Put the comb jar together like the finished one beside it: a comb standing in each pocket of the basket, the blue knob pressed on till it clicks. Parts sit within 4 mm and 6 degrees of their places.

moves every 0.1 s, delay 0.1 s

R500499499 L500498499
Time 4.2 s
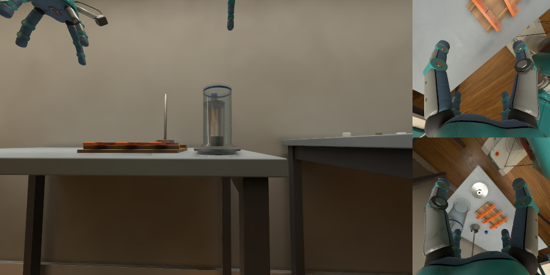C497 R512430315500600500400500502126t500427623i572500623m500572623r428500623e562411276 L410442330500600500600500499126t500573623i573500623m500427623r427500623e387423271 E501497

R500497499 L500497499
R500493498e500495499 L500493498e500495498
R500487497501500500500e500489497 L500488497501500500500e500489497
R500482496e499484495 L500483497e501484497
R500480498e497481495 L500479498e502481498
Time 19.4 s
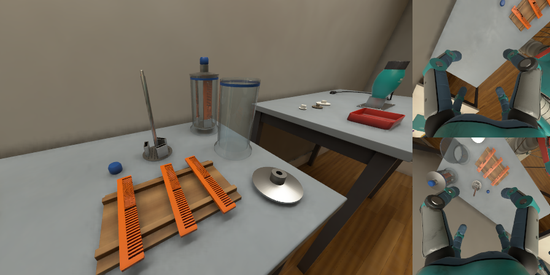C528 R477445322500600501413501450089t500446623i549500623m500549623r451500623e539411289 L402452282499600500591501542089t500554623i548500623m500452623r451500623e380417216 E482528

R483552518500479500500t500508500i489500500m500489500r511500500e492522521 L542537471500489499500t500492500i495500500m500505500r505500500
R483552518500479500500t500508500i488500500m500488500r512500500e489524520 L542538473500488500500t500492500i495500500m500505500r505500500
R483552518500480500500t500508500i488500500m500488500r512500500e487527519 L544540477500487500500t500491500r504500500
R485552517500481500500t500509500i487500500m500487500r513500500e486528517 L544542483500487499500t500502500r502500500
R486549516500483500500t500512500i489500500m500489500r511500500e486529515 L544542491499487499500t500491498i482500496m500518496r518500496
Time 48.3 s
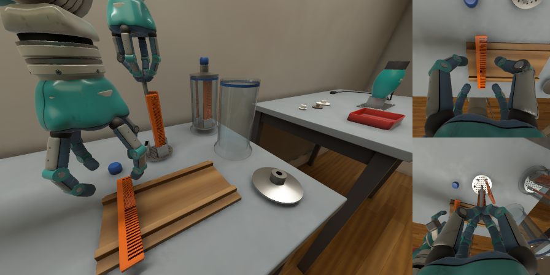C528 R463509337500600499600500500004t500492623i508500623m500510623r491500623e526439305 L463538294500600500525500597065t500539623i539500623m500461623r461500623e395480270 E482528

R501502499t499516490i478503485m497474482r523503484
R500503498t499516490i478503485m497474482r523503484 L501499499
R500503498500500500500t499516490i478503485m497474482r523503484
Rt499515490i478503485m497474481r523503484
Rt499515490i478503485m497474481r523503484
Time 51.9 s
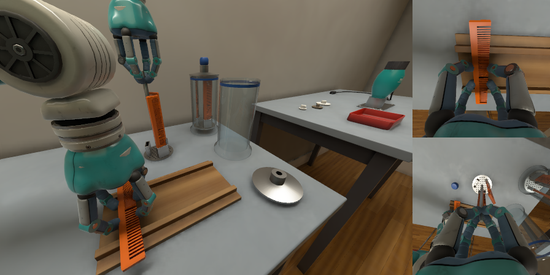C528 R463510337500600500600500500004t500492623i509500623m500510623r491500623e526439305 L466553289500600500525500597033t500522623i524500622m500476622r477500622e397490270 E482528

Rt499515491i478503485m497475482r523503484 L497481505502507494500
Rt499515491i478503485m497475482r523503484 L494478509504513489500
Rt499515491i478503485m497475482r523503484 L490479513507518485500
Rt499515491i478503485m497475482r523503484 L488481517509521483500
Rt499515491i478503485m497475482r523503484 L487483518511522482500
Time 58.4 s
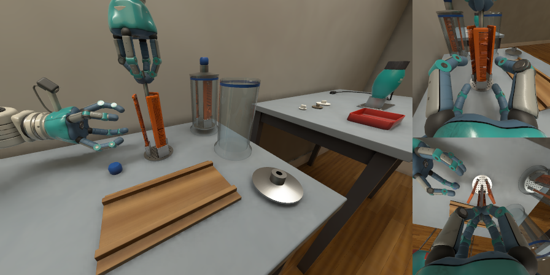C528 R463510337500600500600500500004t500493623i509500622m500510623r491500623e526439305 L443534332595513527528431433065t500540623i539500623m500461623r461500623e392526245 E482528

Rt499515490i478503485m497475482r523503484 L472462492492500529500
Rt499515491i478503485m497475482r523503484 L475462492491501531500
Rt499515491i478503485m497475482r523503484 L477464493491500531500
Rt499515491i478503485m497475482r523503484 L478465494491500531500
Rt499515490i478503485m497475482r523503484 L479465494491500531500
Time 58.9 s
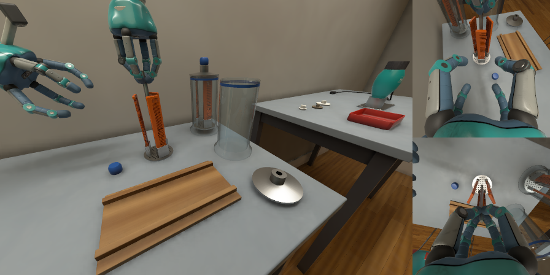C528 R463510337500600500600500500004t500492623i509500622m500510623r491500623e526439305 L426515328569570520566450444065t500540623i539500623m500461623r461500623e373492248 E482528

Rt499515490i478503485m497475482r523503484 L479464494491500531500
Rt499515490i478503485m497475482r523503484 L479464493491500530500
Rt499515491i478503485m497475482r523503484 L478464493492501529500
Rt499515491i478503485m497475482r523503484 L479464494493501528500
Rt499515491i478503485m497475482r523503484 L481466495493500523500e514460509
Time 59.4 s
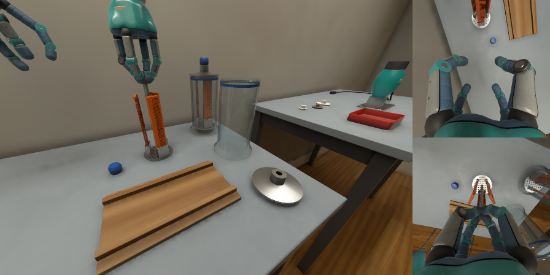C528 R463510337500600500600500500004t500492623i509500622m500510623r491500623e526439305 L413496324521598506585485449066t500540623i539500623m500461623r461500623e377466256 E482528

Rt499515490i478503485m497475482r523503484 L482470495494500518500e512460504
Rt499515490i478503485m497475482r523503484 L485477495497500513500e507472500
Rt499515490i478503485m497475482r523503484 L491484496498500507500e505482500
Rt499515491i478503485m497475482r523503484 L496492498499500503500
Rt499515491i478503485m497475482r523503484
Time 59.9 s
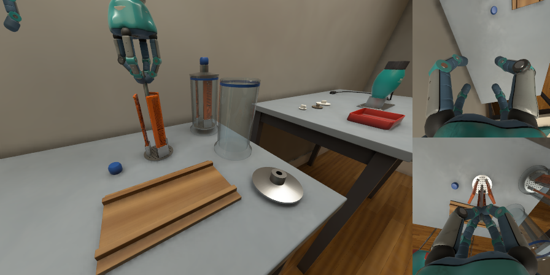C528 R463510337500600500600500500004t500493623i509500622m500510623r491500623e526438305 L406485322500600500586500450066t500540623i539500623m500461623r461500623e381453257 E482528

Rt499515491i478503485m497475482r523503484
Rt499515490i478503485m497475482r523503484
Rt499515490i478503485m497475482r523503484
Rt499515490i478503485m497475482r523503484
Rt499515491i478503485m497475482r523503484
Rt499515491i478503485m497475482r523503484 L500500500
Rt499515491i478503485m497475482r523503484
Rt499515491i478503485m497475482r523503484
Rt499515490i478503485m497475482r523503484
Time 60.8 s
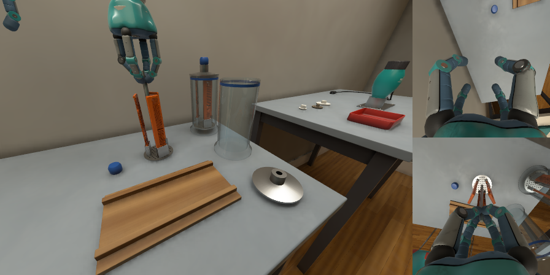C528 R463510337500600500600500500004t500492623i509500622m500510623r491500623e526438305 L406486322500600500586500450066t500540623i539500623m500461623r461500623e381453257 E482528

Rt499515490i478503485m497475482r523503484
R501502499t499515490i478503485m497475482r523503484 B500500501
R502502500500500500500t499515491i478503485m497475482r523503484 L499499498 B499500504
R504502501500501500500t499515491i478503485m497475482r523503484 L497499496 B499500509
R505502500t499515491i478503485m497475482r522503485 L494498493500499500500 B499500514
R505502502500501500500t499515491i478503485m497475482r522503485 L492498492500498500500 B498500518
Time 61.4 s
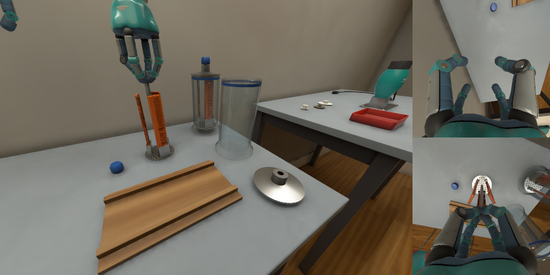C528 R465509338500600500600500499004t500492623i509500622m500510623r491500623e528438305 L405486321500600500587500450066t500540623i539500623m500461623r461500623e380453256 E482528

R506503503t499515491i478503485m497475482r523503484 L492499492500498500500 B497501520
R509503503499502499500t499516491i478503486m497475483r523503485 L494499493500498500500 B497502521
R511504504499503499500t499516491i478503486m497475483r523503485 L495499496 B497503521
R512504505500503500500t499516490i478503485m497475482r523503484 L497499498 B497504521
R513504504500503500500t499516490i478503485m497475483r523503484 B498504519
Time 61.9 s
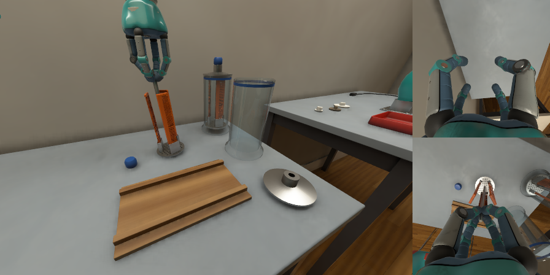C528 R469509340500600500600500495004t500492623i509500623m500509622r491500623e531437306 L402486318500600500588500452066t500540623i539500623m500461623r461500623e378453254 E482528

R512504503499503500500t499516490i478503485m497475483r523503484 L500498500 B498505515
R511505503499502500500t499516490i478503485m497475483r523503484 L502499503500501500500 B499506510
R510504501500502499500t499516490i478503485m497475483r523503484 L505499505500502500500
R508504500500502499500t499516490i478503485m497475483r523503484 L506499506500502500500
R508504500t499516490i478503485m497475483r523503484 L505499506500502500500
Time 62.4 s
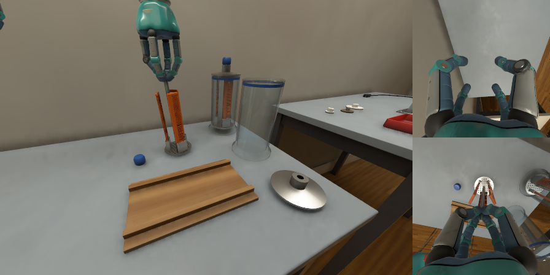C528 R475509342500600501599500489004t500492623i509500622m500510623r491500623e536435308 L403486320500600500587500451066t500540623i539500623m500461623r461500623e379453255 E482528

R507504500499501500500t499516490i478503485m497475483r523503484 L504498505
R504503500t499516490i478503485m497475482r523503484 L503499503
Rt499516490i478503485m497475482r523503484
Rt499516490i478503485m497475482r523503484
Rt499516490i478503485m497475482r523503484
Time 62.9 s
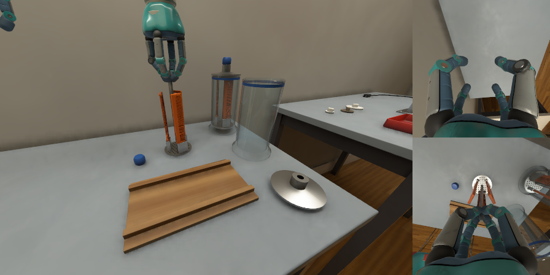C528 R476509343500600500599500488004t500492623i509500623m500510623r491500623e537435309 L404486322500600500586500450066t500540623i539500623m500461623r461500623e380453256 E482528

Rt499516490i478503485m497475482r523503484
Rt499516490i478503485m497475482r523503484
R500498499500500500500t499517489i476503484m497473480r525503482 B500500500
R500497499t499524482i468502473m498465469r533502471
R500497499t499525481i467502471m498464467r534502469
R501492499t499525481i467502471m498464467r534502469
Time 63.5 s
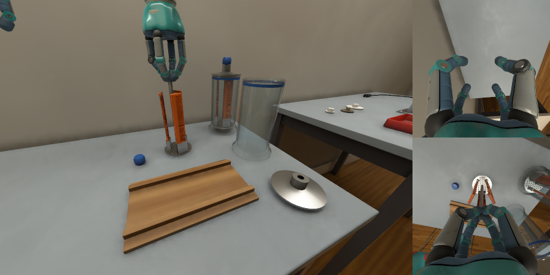C528 R476509343500600500599500488004t500493623i508500623m500510623r491500623e537434308 L404486322500600500586500450066t500540623i539500623m500461623r461500623e380453256 E482528

R501486499t499525481i467502471m498464467r534502469
R500478499t499524481i467502471m498464468r534502469
R500470499t499524481i467502470m498464467r534502469
R501460499t499524481i467502470m498464467r534502469
R502451499t499524482i467502471m498464468r534502470
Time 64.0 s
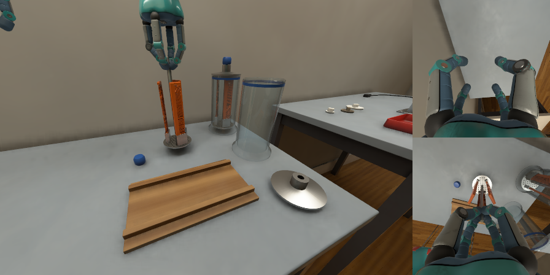C528 R476499343500600500599500488003t500493623i508500622m500510623r492500622e539430306 L404486322500600500586500450066t500540623i539500623m500461623r461500623e380453256 E482528

R504445499t499524482i467502471m498464467r534502469e500483488
R507443498t499524482i467502471m498464467r534502469e500482487
R513443497t499524482i467502471m498464467r534502469e505482489
R520444498t499524482i467502471m498464467r534502469e510483491
R529451498t499524482i467502471m498464467r534502469e518482492
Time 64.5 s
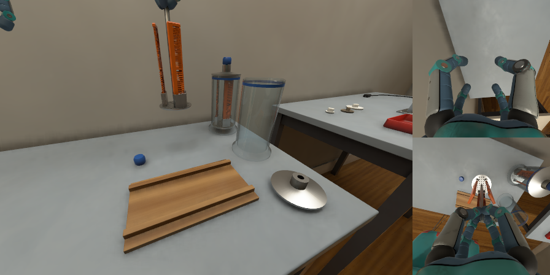C528 R480473343500600500599500488003t500494623i508500622m500510623r492500622e540422301 L404486322500600500586500450066t500540623i539500623m500461623r461500623e381453256 E482528

R536458497t499524482i467502471m498464467r534502469e527481493
R545468497t499524482i467502471m498464467r534502469e537481494
R551477497t499524482i467502471m498464467r534502469e545483494
R554486497t499524482i467502471m498464467r534502469e549487494
R555492497t499524482i467503471m498464467r534502469e550492493
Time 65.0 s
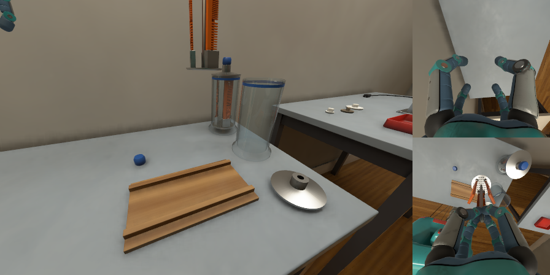C528 R500454342500600500599500488003t500494623i508500622m500510623r492500622e557413297 L404486322500600500586500450066t500540623i539500623m500461623r461500623e380453256 E482528

R551497496t499524482i467503471m498464467r534502469e547496492
R546500497t499523482i467503471m498464467r534502469e541499493
R537502497t499523482i467503471m498464467r534503469e532501494
R528503498t499523482i467503471m498464467r534503469
R518503498t499523482i467503471m498464467r534503469
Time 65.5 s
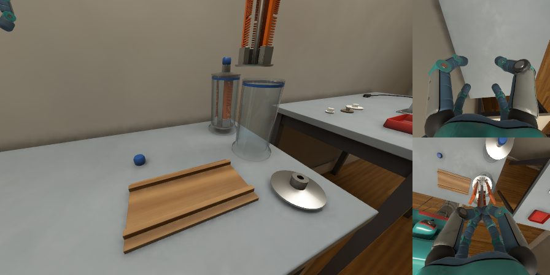C528 R528453341500600500599500488003t500493623i508500622m500510623r492500622e583411293 L404486322500600500586500450066t500540623i539500623m500461623r461500623e380453256 E482528

R510503498t499523482i467503471m498464467r534503469
R505501499t499523482i467503471m498464467r534503469
R503500499t499523482i467503471m498464467r534503469
Rt499523482i467503471m498464467r534503469
Rt499523482i467503471m498464467r534503469
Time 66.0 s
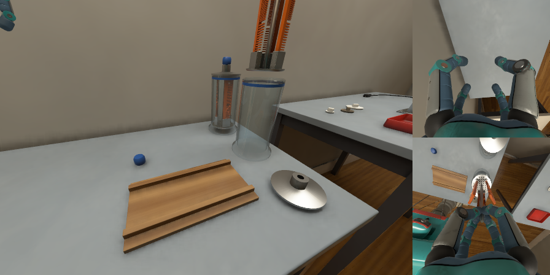C528 R532455341500600500599500488003t500493622i508500622m500510623r492500622e586411293 L404486322500600500586500450066t500540623i539500623m500461623r461500623e380453256 E482528

Rt499523483i467503471m498464467r534503469
Rt499523483i467503471m498464467r534503469
Rt499523483i467503471m498464467r534503469
Rt499523482i467503471m498464466r534503469
Rt499523482i467503471m498464466r534503469
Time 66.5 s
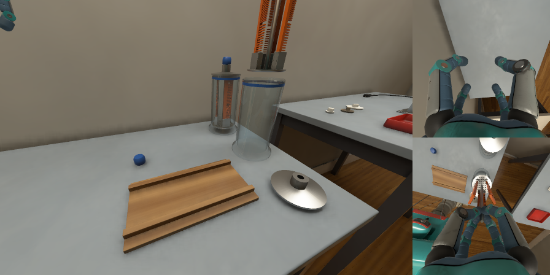C528 R532455341500600500599500488003t500493623i508500622m500510623r492500622e586411293 L404486322500600500586500450066t500540623i539500623m500461623r461500623e380453256 E482528

Rt499523483i467503471m498464467r534503469
R500498499t499523483i467503472m498464467r534503469
R500499499t499523483i467503472m498464467r534503469
R500500499t499523483i467503472m498464467r534503469
R500501499t499523483i467503472m498464467r534503469
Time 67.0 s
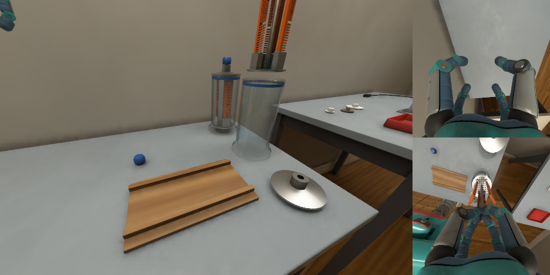C528 R532455341500600500599500488003t500493623i508500622m500510623r492500622e586411293 L404486322500600500586500450066t500540623i539500623m500461623r461500623e380453256 E482528

R500501498t499523483i468503472m498464467r534503469
R500502498t499523483i468503471m498464466r534503469
R500502498t499523483i467503472m498464467r534503469
R500501498t499523483i468503472m498464467r534503469
R500501499t499523483i468503471m498464466r534503469
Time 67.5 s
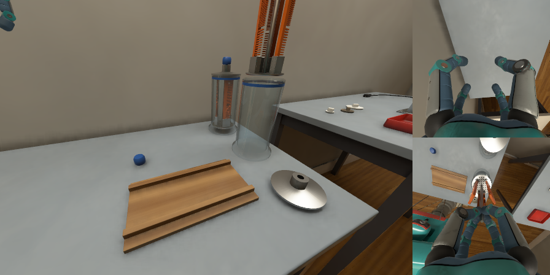C528 R532457341500600500599500488003t500493623i508500622m500510623r492500622e587412293 L404486322500600500586500450066t500540623i539500623m500461623r461500623e380453256 E482528

R500501499t499523483i468503471m498464466r534503469
R500500499t499523483i468503471m498464466r534503469
R500500498t499523483i468503472m498464467r534503469
R500502498t499523483i468503472m498464466r534503469
R500502499t499523483i468503472m498464466r534503469
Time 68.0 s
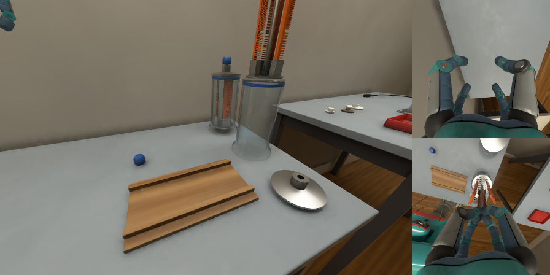C528 R532458340500600500599500488003t500493623i508500622m500510623r492500622e587412293 L404486322500600500586500450066t500540623i539500623m500461623r461500623e380453256 E482528

R500502499t499523483i468503472m498464466r534503469
R500501499t499523483i468503472m498464466r534503469
R500500499t499523483i468503472m498464466r534503469
R501499499t499523483i468503472m498464466r534503469
Rt499523483i468503472m498464466r534503469
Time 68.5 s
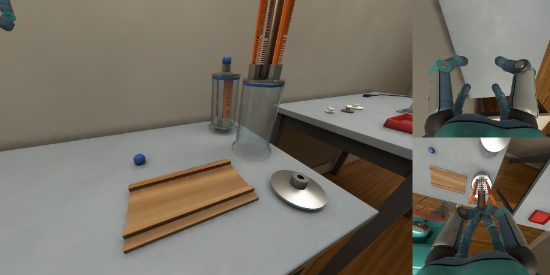C528 R531460341500600500599500488003t500493623i508500622m500510623r492500622e587413294 L404486322500600500586500450066t500540623i539500623m500461623r461500623e380453256 E482528

R500498498t499523483i468503472m498464466r534503469
Rt499523483i468503472m498464466r534503469
Rt499523483i468503472m498464466r534503469
Rt499523483i468504472m498463466r534503469
R501500499t499523483i468504472m498463466r534503469
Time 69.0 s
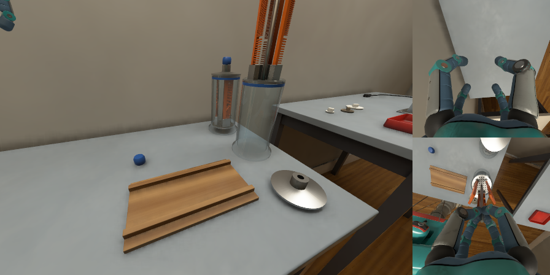C528 R531461340500600500599500488003t500493623i508500622m500510623r492500622e587413294 L404486322500600500586500450066t500540623i539500623m500461623r461500623e380453256 E482528

R500506499t499523483i468504472m498463466r534503469
R500514499t499523483i468504472m498463466r534503469
R501523499t499523484i468504472m498463466r534503469
R501530499t499523484i468504472m498463466r534503469e504505504
R500536499t499523483i468504472m498464466r534503469e503506506
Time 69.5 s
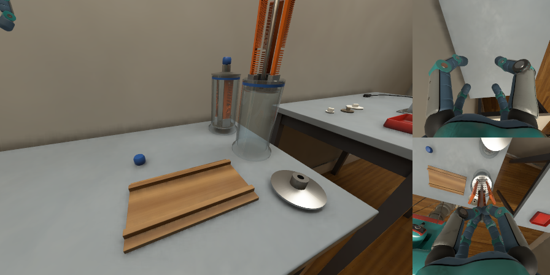C528 R532469340500600500599500488003t500493623i508500622m500510623r492500622e589415295 L404486322500600500586500450066t500540623i539500623m500461623r461500623e380453256 E482528

R500538499t499523483i468504472m498464466r534503469e502509508
R501540499t499523483i468504472m498464466r534503469e501510509
R500538499t499523483i468504472m498464466r534503469
R500534499t499523483i468504472m498464466r534503469
R500529499t499523483i468504472m498464466r534503469
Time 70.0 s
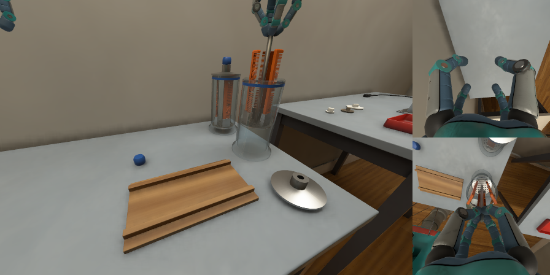C528 R531491340500600500599500488003t500493623i508500622m500510623r492500622e589420300 L404486322500600500586500450066t500540623i539500623m500461623r461500623e380453256 E482528

R500523499t499523483i468504472m498464466r534504469
R500516499t499523483i468504472m498464466r534504469
R500511499t499523483i468504472m498464466r534504469
R500506499t499523483i468504472m498464466r534504469
R501504499t499523483i468504472m498464466r534504469
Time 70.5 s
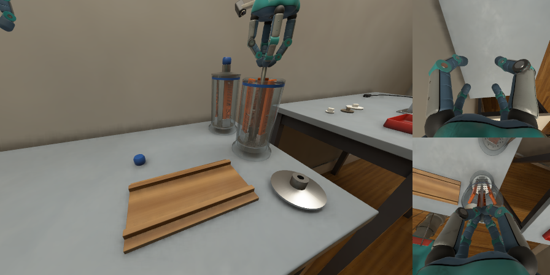C528 R531502340500600500599500488003t500493623i508500622m500510623r492500622e589423303 L404486322500600500586500450066t500540623i539500623m500461623r461500623e380453256 E482528

R501503499t499523483i468504472m498464466r534504469
R500502499t499523483i468504472m498464466r534504469
R500501499t499523483i468504472m498464466r534504469
R500501499t499523483i468504472m498464466r534504469
R501502499t499523483i468504472m498463466r534504469
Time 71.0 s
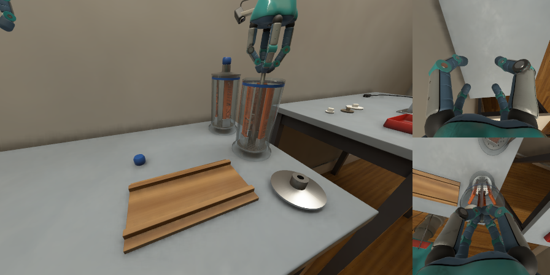C528 R531504340500600500599500488003t500493623i508500622m500510623r492500622e589424304 L404486322500600500586500450066t500540623i539500623m500461623r461500623e380453256 E482528

Rt499523483i468504472m498463466r534504469
Rt499523483i468504472m498463466r534504469
Rt499523483i468504472m498463466r534504469
Rt499523483i468504473m498463466r534504469
Rt499514491i479502486m498475482r523502484
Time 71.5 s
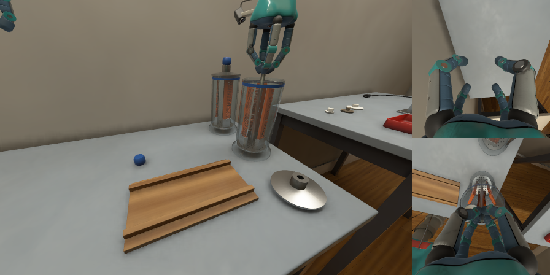C528 R531504341500600500599500488003t500493623i508500622m500510623r492500622e589424304 L404486322500600500586500450066t500540623i539500623m500461623r461500623e380453256 E482528

Rt500503499i496501498m500495498r505501498
R501500499t500499500i501500500m500501500r499500500
Rt500498500i502500500m500502500r498500500
R500498499t500497499i503500499m500503499r497500499
R500493499t500493499i506500499m500505499r494500499
R500484499t500484500i515500500m500514500r485500500e500493495
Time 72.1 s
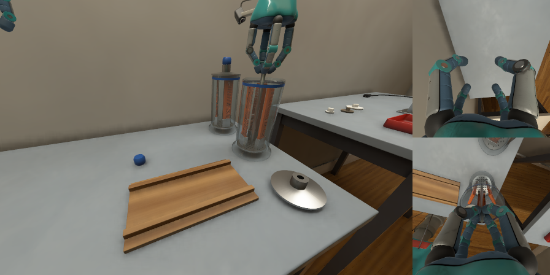C528 R531504340500600500599500488009t500490623i511500623m500513623r489500623e589424304 L404486322500600500586500450066t500540623i539500623m500461623r461500623e380453256 E482528

R501474498500498500500t500478501i521500501m500521501r478500501e502490491
R503468493500496500500t500482500i518500501m500517501
R505469485500494500500m500510500
R509474475500490500500
R513481463500486500500t500499500
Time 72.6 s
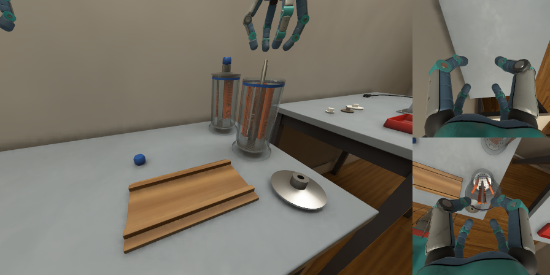C528 R533490336500600500600500495054t500466623i533500623m500533623r467500623e594419297 L404486322500600500586500450066t500540623i539500623m500461623r461500623e380453256 E482528

R516489456500483500500
R516497455500482500500e528501481
R515507458500482500500
R513517463500481499500
R511528470500480499500
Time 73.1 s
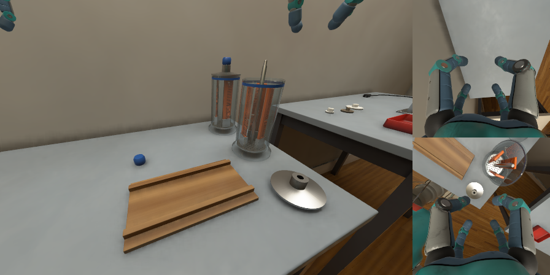C528 R540488316499600500597500524055t500466623i534500623m500534623r466500623e606420289 L404486322500600500586500450066t500540623i539500623m500461623r461500623e380453256 E482528

R509541476500478500500
R506551482500477500500e500513512
R504556488500476500500e491512519
R502556494500477500500e489520527
R501553497500481500500e488525529
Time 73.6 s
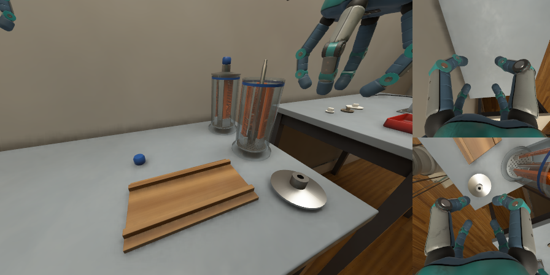C528 R544515304500600500576500565055t500466623i534500623m500534623r466500623e608429297 L404486322500600500586500450066t500540623i539500623m500461623r461500623e380453256 E482528

R501548499500485500500e485522526
R500539499500489500500e486519522
R500528500500494500500e492520517
R501518500501497500500e498516511
R501510500e500511506
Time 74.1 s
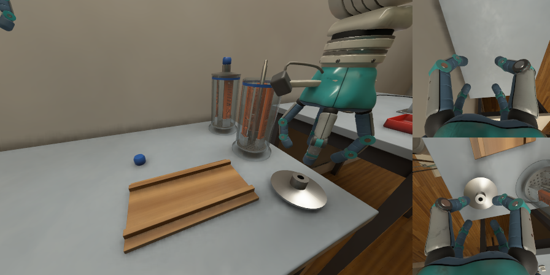C528 R545537303500600499560500580055t500466623i534500623m500534623r466500623e602440307 L404486322500600500586500450066t500540623i539500623m500461623r461500623e380453256 E482528

R500504499
R500501500
hold
hold
hold
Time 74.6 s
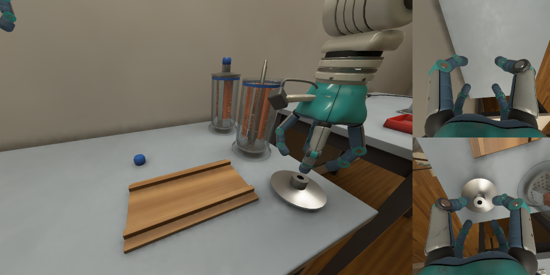C528 R545539304500600500560500580055t500466623i534500623m500534623r466500623e602441308 L404486322500600500586500450066t500540623i539500623m500461623r461500623e380453256 E482528

R500503499t500503500i498500500m500498500r502500500
R501507498t500508498i489500497m500489497r511500497
R501511498t500503500i497500500m500497500r503500500
R501514498t500507498i490500497m500490497r510500497
R501516498t500516494i478500491m500478491r522500491
R501516499t500504499i494500499m500494499r506500499
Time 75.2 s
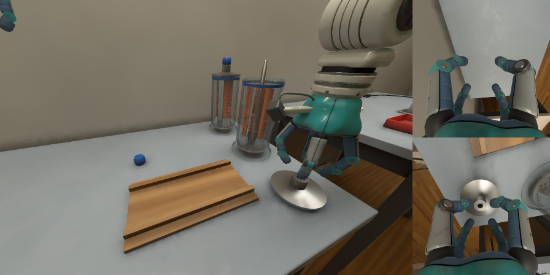C528 R545545303500600500560500580038t500474622i525500621m500525621r475500621e600446311 L404486322500600500586500450066t500540623i539500623m500461623r461500623e380453256 E482528

R500515499t500493503i509500504m500509504r491500504
R500513498
R500509499e502511504
R500505500e505510502
Rm500502500e504507500
